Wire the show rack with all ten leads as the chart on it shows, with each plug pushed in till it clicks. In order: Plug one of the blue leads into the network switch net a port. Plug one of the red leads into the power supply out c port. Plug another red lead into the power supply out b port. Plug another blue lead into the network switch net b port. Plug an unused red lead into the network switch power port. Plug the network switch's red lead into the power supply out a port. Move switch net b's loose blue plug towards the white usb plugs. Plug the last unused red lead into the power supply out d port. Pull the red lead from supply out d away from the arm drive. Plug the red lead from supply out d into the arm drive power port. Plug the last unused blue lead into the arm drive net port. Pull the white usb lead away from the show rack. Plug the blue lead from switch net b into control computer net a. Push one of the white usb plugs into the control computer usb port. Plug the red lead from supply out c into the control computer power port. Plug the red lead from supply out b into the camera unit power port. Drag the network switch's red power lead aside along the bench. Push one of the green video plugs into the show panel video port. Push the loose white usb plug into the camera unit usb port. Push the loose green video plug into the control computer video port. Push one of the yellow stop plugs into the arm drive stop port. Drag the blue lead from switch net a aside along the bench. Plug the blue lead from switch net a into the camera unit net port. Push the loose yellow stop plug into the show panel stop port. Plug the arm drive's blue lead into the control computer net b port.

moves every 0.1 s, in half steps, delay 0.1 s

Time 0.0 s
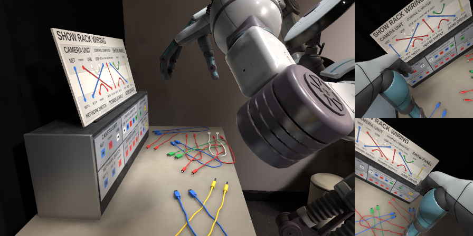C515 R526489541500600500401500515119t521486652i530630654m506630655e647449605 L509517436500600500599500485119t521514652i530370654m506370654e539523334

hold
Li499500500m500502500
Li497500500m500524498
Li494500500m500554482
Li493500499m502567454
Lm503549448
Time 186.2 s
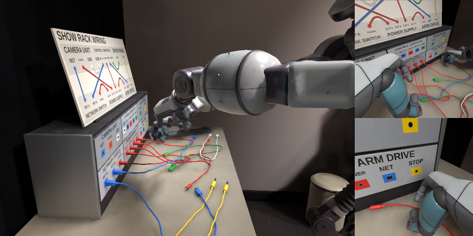C515 R468621566464585461427500568010t524536633i526579636m509554593e604541619 L497568463520588542590500457021t524470633i525413635m509445593e584512340

Ri500495500
Ri500495500
Rt499502500i500495500
Rt499503500i501495500
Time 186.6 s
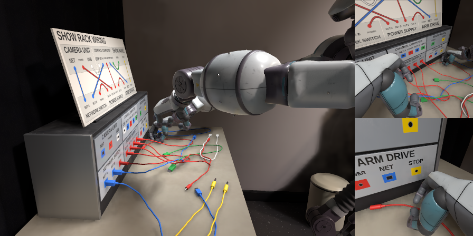C515 R468621566464585461427500569003t525540633i527573636m509554593e604541619 L497568463520588542590500457021t524470633i525413635m509445593e584512340

Rt499504500i501495500
Rt500504500i501495500
Rt499504500
Rt500504500
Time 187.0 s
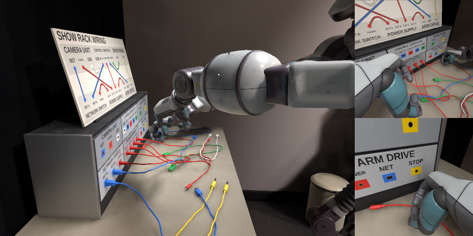C515 R468621566464585461427500569000t525544633i528567636m509554593e604541619 L497568463520588542590500457021t524470633i525413635m509445593e584512340

Rt500504500
Rt500504500
Rt500504500
Rt499504500i500497499
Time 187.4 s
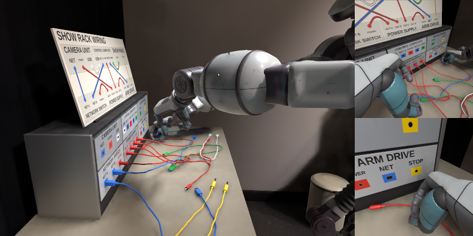C515 R468621566464585461427500569000t525548633i528565636m509554593e604541619 L497568463520588542590500457021t524470633i525413635m509445593e584512340

Rt499505500i500496499
Rt499500499i500499499
Rt500506497i501494496m500500498
Rt501511493i502488492m500499496
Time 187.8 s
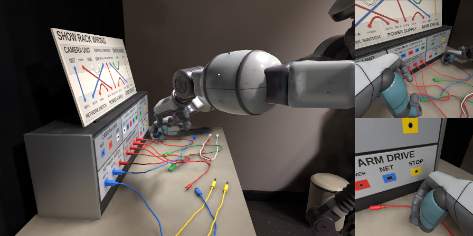C515 R468620566464585461427500569000t524549634i527566637m509554593e604541619 L497568463520588543590500457021t524470633i525413635m509445593e584512340

Rt502513493i503487492m500500497
Rt501507495i500494495m500500499
R500500500t500495500i496506500m500500502
Rt501489501i498513501m500500503
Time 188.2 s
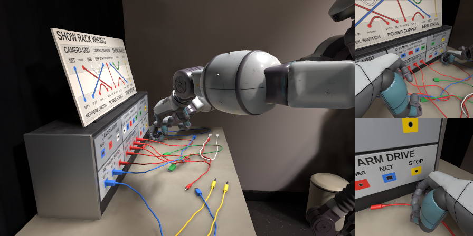C515 R468621566464585461427500569000t523551632i530562634m509554590e604541619 L497568463520588542590500457021t524470633i525413635m509445593e584512340

Ri498513502
R500504500t501492501i498509501
R500508500t500495501
Ri499501500
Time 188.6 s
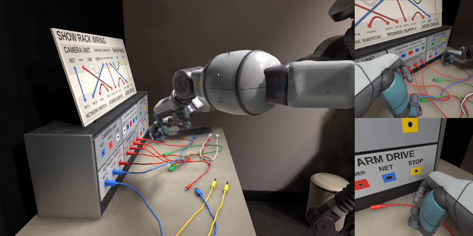C515 R468621566464585461427500569003t525542633i527576635m509554592e604541619 L497568463520588542590500457021t524470633i525413635m509445593e584512340

R500506497t499496501
Rt499502501i500499500
Rt499504501i500496500
hold
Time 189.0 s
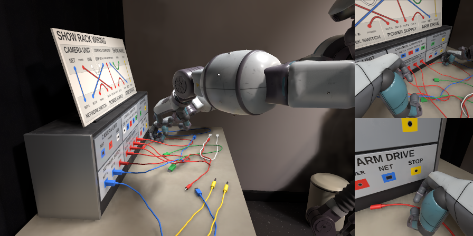C515 R468621566464585461427500569004t525541632i527576635m509554592e604541619 L497568463520588542590500457021t524470633i525413635m509445593e584512340

Rt499503501i500496501
Rt499503501i501496501
Ri501495500
Rt499503501i501495500
